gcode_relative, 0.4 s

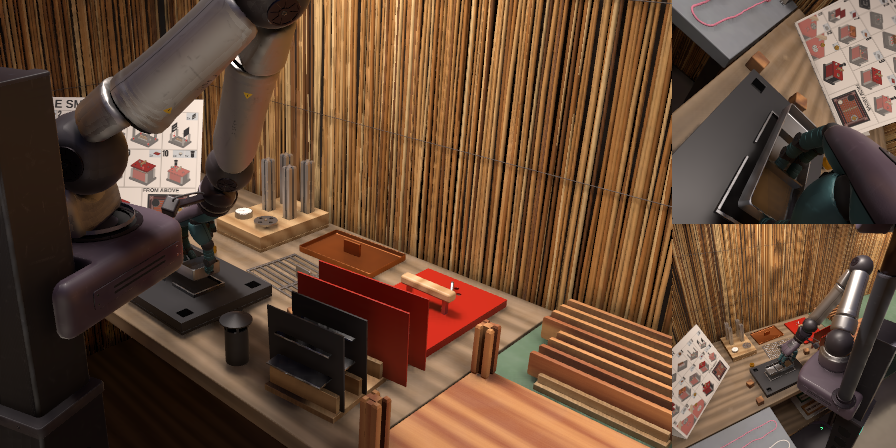R 305 -2 79, 10 -4 -99, 34 94 0, 45, tips 15 16 124, 24 76 126, 6 76 125, -10 43 56, -22 42 51. Base. Camera -674 -709 654, 84 38 -39, 41 -91 2

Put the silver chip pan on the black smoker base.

G91 G1 X-2.9 Y-1.6 Z-6.8 A0.6 B-1.3 C0.0 S30.6
